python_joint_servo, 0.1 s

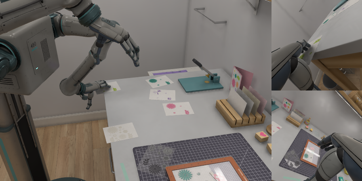R joints 155 59 56 112 81 85 -168, 493 -180 1192, 0 0 -100, 98 22 0, 93, tips 15 -10 122, 21 103 119, 4 105 123, -13 105 119, -28 101 98. L joints 96 -7 16 137 31 106 -2, 245 259 745, 17 30 -94, -47 -81 -35, 93, tips 15 37 105, 21 -131 99, 4 -132 103, -13 -132 99, -32 -124 76. Torso joints 799. Camera 700 -842 1508, -19 83 -52, 98 21 -2
right.servo_j([2.699, 1.032, 0.986, 1.963, 1.415, 1.477, -2.937])
right.gripper.move(0.093)
right.move_thumb(0.015, -0.010, 0.122)
right.move_index(0.021, 0.103, 0.119)
right.move_middle(0.004, 0.105, 0.123)
right.move_ring(-0.013, 0.105, 0.119)
right.move_little(-0.028, 0.101, 0.098)
left.servo_j([1.676, -0.121, 0.286, 2.387, 0.542, 1.851, -0.028])
left.gripper.move(0.093)
left.move_thumb(0.015, 0.037, 0.105)
left.move_index(0.021, -0.131, 0.099)
left.move_middle(0.004, -0.132, 0.103)
left.move_ring(-0.013, -0.132, 0.099)
left.move_little(-0.032, -0.124, 0.076)
torso.move(0.799)

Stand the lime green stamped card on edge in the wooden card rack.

right.servo_j([2.699, 1.031, 0.986, 1.962, 1.415, 1.477, -2.936])
left.servo_j([1.674, -0.115, 0.283, 2.389, 0.542, 1.850, -0.023])
left.move_middle(0.004, -0.131, 0.103)
